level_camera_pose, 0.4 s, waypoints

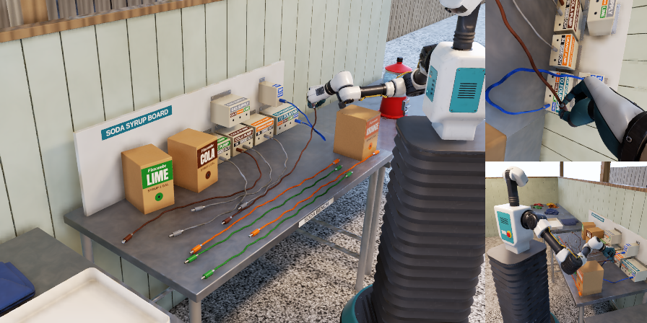R 338 865 2342, 0 71 70, -99 8 -9, 3, tips 14 34 124, 16 59 126, 7 45 62, -10 43 56, -22 42 51. Base. Camera 1053, 0 44 90, 100 -1 0
R584716836500571570401508491003t500500500i500500500m500500500r500500500l500500500 B500500500

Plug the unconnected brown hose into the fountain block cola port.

R578719848481572567409512461000t504528488i505471486m500500501l501499501
